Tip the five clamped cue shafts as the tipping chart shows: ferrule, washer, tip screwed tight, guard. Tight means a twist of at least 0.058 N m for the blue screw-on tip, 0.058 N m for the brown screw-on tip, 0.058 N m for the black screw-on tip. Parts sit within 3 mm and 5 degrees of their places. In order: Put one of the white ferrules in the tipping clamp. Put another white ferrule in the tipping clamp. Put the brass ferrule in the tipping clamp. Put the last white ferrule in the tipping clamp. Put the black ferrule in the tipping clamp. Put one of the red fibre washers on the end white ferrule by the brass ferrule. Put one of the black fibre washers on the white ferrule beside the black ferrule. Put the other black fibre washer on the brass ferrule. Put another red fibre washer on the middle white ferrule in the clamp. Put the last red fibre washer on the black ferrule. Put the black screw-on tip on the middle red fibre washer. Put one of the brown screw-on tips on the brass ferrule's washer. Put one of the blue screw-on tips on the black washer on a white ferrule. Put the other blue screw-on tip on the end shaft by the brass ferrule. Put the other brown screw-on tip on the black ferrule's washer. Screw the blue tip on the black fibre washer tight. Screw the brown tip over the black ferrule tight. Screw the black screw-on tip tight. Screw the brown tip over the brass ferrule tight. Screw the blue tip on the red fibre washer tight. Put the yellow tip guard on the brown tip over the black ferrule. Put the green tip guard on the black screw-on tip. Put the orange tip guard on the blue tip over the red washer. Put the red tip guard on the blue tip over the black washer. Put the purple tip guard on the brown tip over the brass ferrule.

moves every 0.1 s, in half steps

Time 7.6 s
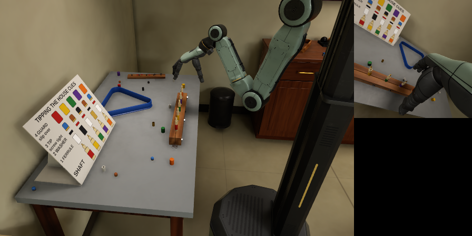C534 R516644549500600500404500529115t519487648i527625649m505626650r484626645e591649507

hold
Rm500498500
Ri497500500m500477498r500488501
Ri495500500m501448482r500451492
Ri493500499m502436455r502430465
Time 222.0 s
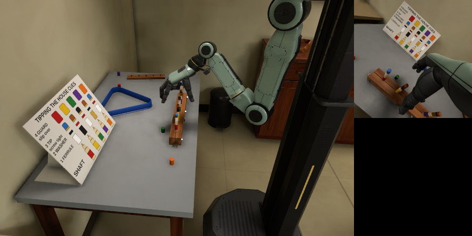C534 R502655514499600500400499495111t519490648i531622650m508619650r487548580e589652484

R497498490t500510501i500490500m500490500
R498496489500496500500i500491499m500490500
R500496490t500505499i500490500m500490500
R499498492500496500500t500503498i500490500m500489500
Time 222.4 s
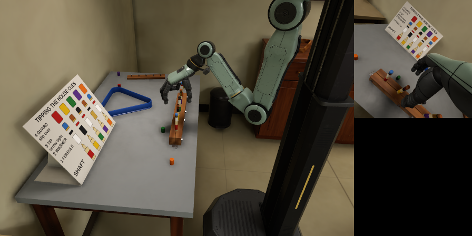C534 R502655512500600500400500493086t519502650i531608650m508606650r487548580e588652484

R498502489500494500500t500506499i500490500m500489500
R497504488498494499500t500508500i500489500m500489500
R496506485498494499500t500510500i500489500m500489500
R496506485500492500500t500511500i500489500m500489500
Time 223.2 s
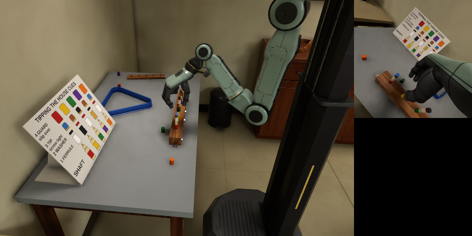C534 R501657506501600500402501483036t519523649i531580650m508577650r487548580e589652483

R498506486499494502500t500511500m500495500
R498506486500492500500t500511500i500495500
R498506486500492500500t500502500m500499500
R497506488500494500500t500504499i500496499m500497499r500501499
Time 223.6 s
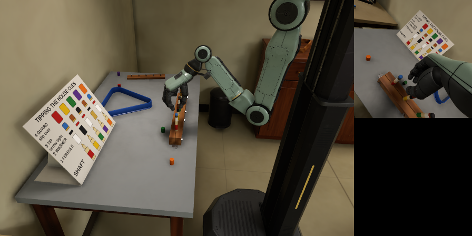C534 R500658503500600500403500477019t519535649i531573650m508573650r487548580e589652483

R498508489500496500500t500502500i500500499m500499500r500501500
R500508493t500505500
R500508497t500501500i500501500r500500501
R498508499t500504499i500498500m500498499r500500499
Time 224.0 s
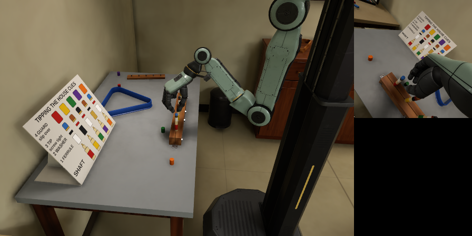C534 R500660502500600500403500476015t520538649i531572649m508572650r487549579e591652482

R500508497t500501500i500501501m500500499r500499500
R500506497500498500500t500505499i499500500m500499499r500500499
R500506497t500501500i500501500m500502500r500500501
R500506500m500501501
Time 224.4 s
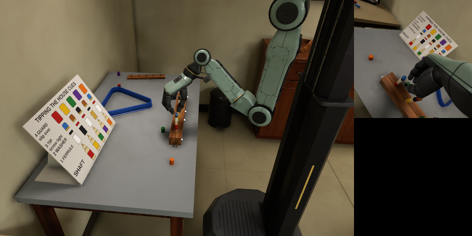C534 R500661501500600500403500475011t520541648i530572650m508571649r487549579e591652482

R500504500
R500502500
hold
R500502500
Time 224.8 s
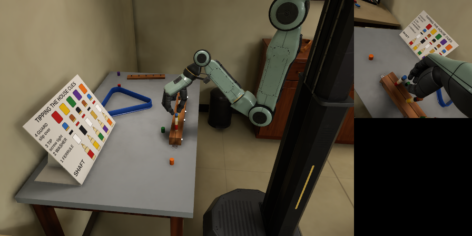C534 R500662501500600500403500475012t520541648i531572650m508572650r487549580e592652481

hold
hold
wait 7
R490500490
R482500474
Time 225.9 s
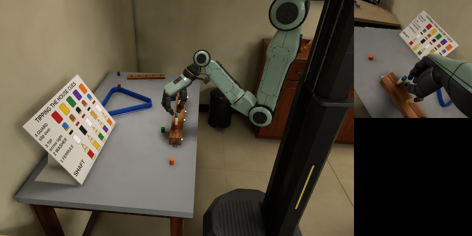C534 R499662500500600500403500475012t520541648i531572650m508572650r487549580e591652481

R494500444
R516500423
R540498445
R546498484t509507500
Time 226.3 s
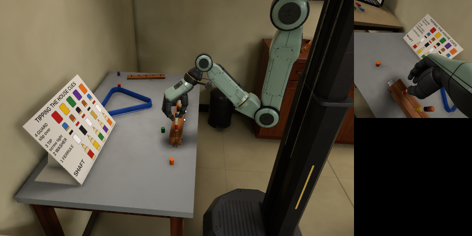C534 R502662489500600501403501475014t518538649i531572650m508572650r487549580e598652479

R522500524t502502500
R495502548
R485502561
R486502559t499500500m499491497
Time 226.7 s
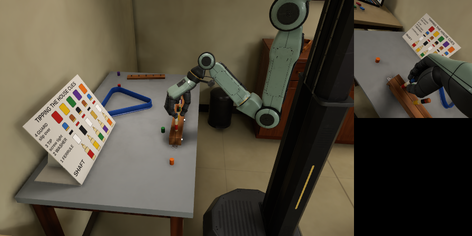C534 R503662495500600500403500474016t520540649i532576651m508574651r487549580e597652479

R475498531
R465498494500502500500i498492498m500499500
R480500449m500501500
R511500424i500499500
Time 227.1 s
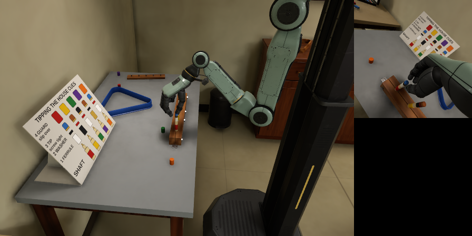C534 R498662495500600500403500475013t516539649i530571649m508571650r487549580e592652481

R538500444t503501500i500501501
R545498483t508507499
R524500525
R498502548t500501500
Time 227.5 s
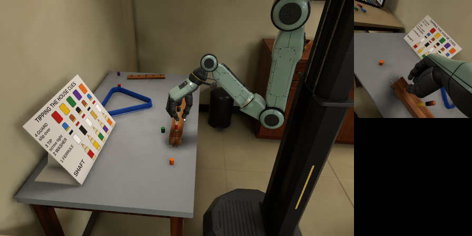C534 R505662489500600500403500475014t520540649i530572650m508574650r487549580e601652478

R485502561
R485502558m499490497
R475498531
R465498494i499493498m500499500
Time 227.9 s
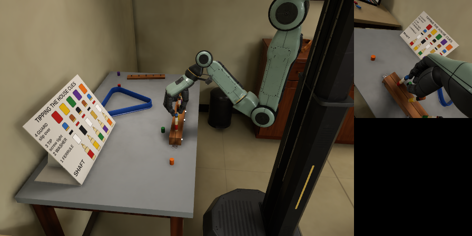C534 R501662500500600499403500475013t519540649i531574651m508571649r487549580e593652481

R480500449m500501500
R509500423
R538500444t503501500
R546498481t510507499i500501500
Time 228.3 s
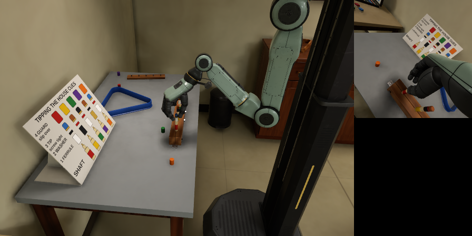C534 R502662489500600500403500475014t518538649i530571650m508572650r487549580e598652479

R525500523t503502499
R498502548t500501500
R485502561t499500500
R485502561m498490497
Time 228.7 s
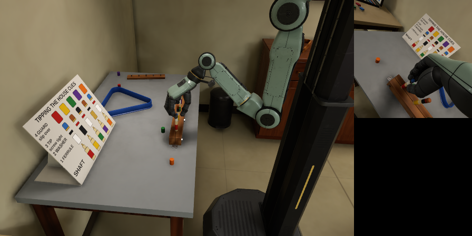C534 R503663495500600499403500474016t520540649i532576651m509575651r487549580e597652479

R474498533i499496499
R463498493i499492498m500499500
R480500449
R511500424i500499500
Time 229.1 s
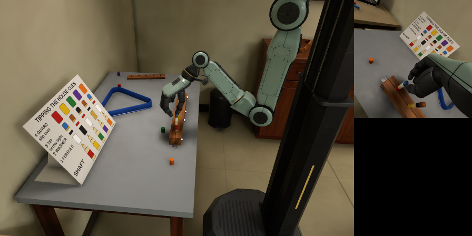C534 R498662495500600500403500475013t517539649i531571650m508571650r487549580e592652481

R538500444i500501500m500501500
R546498481t509507499
R524500522t502502500
R496502546
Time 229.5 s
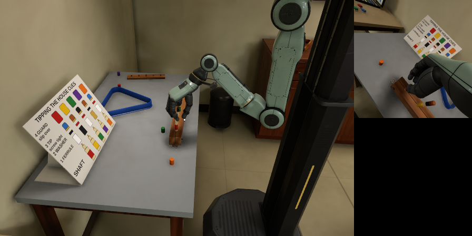C534 R505662490499600500403499475015t520540648i531572650m509576651r487549580e600652478

R485502561
R486502559m499490497
R475500531m500496499
R465498494i498492499m500499500
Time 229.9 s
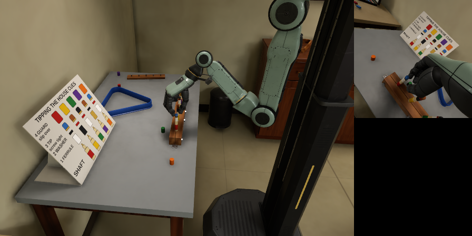C534 R500663500500600499403500475013t520540649i531574650m508571649r487549580e593652481

R479498450m500501501
R511500424i500499500
R538500444i500501500m500501500
R546498481t509508499
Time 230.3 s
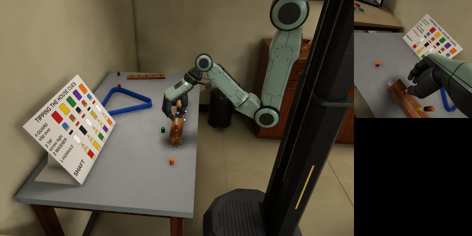C534 R502662489500600500403500475014t518538649i530571650m508572650r487549580e598652479

R524500522t502502499
R496502546
R485502561t499500500
R485502561m499491497
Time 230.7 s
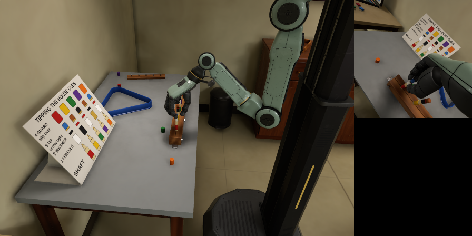C534 R503662494499600500403499475016t520540648i530572650m509578652r487549580e597652479

R474500533
R465500494i499492498m500499500
R480500449i500498499
R509500423
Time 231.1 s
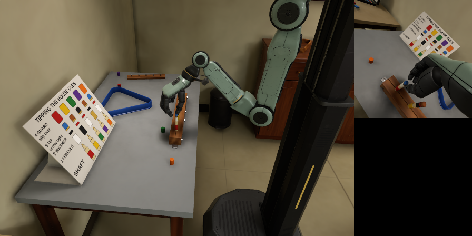C534 R498663495500600500403500475013t516539649i530571650m508572650r487549580e592652481

R538498444i500501500
R547498480t510508499
R525500523
R498502548t501500500
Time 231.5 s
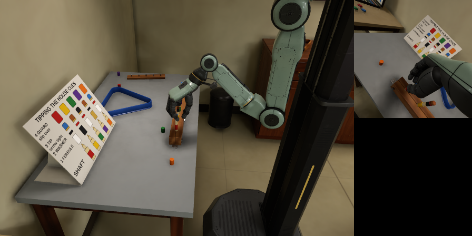C534 R505662490499600500403499475014t520541648i530572650m509575651r487549580e601652478

R484502563
R485502561m498490497
R474500533
R465500494i499492498m500500499
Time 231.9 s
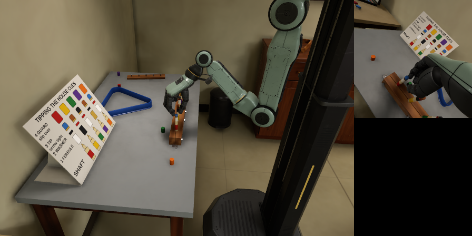C534 R500662500500600499403500475013t520540649i531574650m508571650r487549580e593652481

R480500449i500498500m500501500
R509500423
R538500444
R547498482t510508499
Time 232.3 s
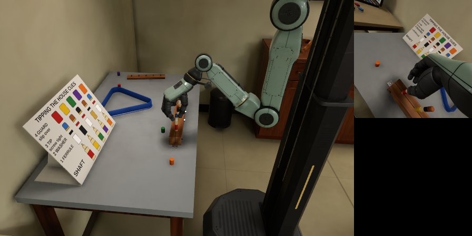C534 R501662489500600500403500475015t518538649i531572650m508572650r487549580e598652479

R525500523t502503500
R496500546t500501500
R485502561
R485502561m499490497
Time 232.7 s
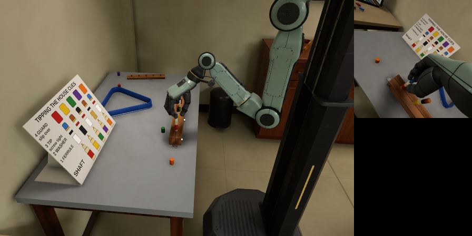C534 R503662495500600499403500474015t520540649i532575651m508574650r487549580e597652479

R474500533m500496499
R465500494i498492498m501500500
R480500449m500501500
R509500423i500499500
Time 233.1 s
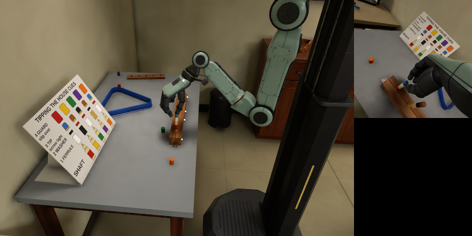C534 R498663495500600500403500475013t516539649i531571650m508572650r487549580e592652481

R538498444i500501500
R545498479t510508499
R512500514t503503499
R473500530t501500500
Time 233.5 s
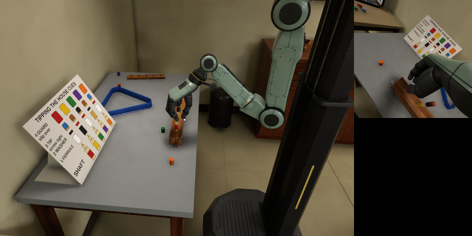C534 R504662489499600500403500475012t519541648i531572650m508573650r487549580e600652478

R471500526
R488500513m500499500
hold
Rt498501500
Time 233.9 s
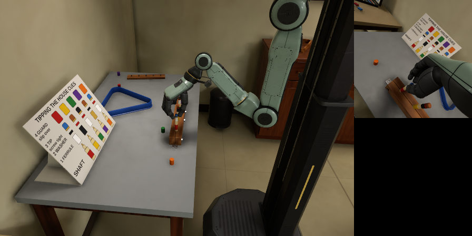C534 R500662493500600500403500475014t521539649i531572650m508572650r487549580e595652480

Rt498502500
Rt499501500
hold
hold
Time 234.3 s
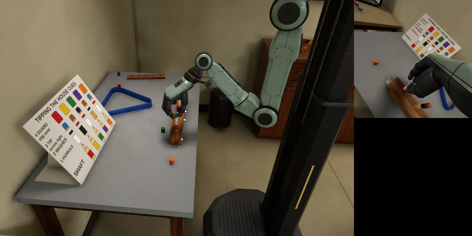C534 R500662493500600500403500475014t520539649i531572650m508572650r487549580e596652480

Ri500497500m500496500
R498500499i500495500m500495500
Rm500495500
Ri500495500m500495500
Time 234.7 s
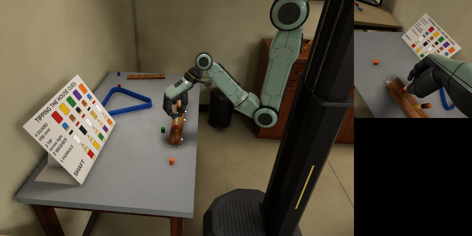C534 R500662493500600500403500475010t520539649i531568650m508568650r487549580e596652480

R500500500i500495500m500495500
Ri500495500m500499500
Rt500507498i499499499m500497498r500500499
Rt501517495i499496497m499493496r500500497
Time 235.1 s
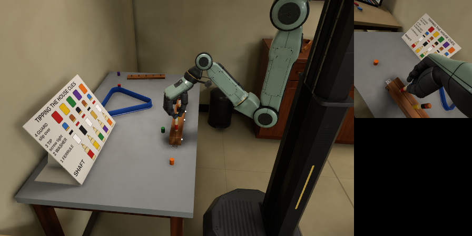C534 R500662492500600500403500475006t520539649i531563650m508566650r487549580e595652480

Rt502525491i498493496m499489494r500500496
Rt502522493m499490495
R498500499500506500500t501521492m499488494r500500497
R496500499500518500500t501522492m499487493r500500497
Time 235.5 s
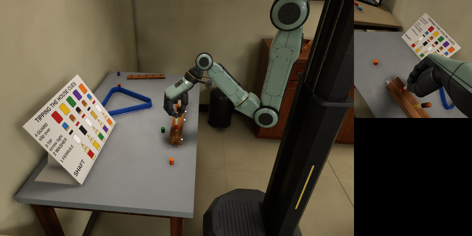C534 R501662493500600500403500477000t521543648i529558647m508566650r487549576e596652479

R496500499500536500500i499497499m499486493r500500497
R496500499500556500500t500522492r500501497
R494500501500566500500r500501497
R494500501502568501500
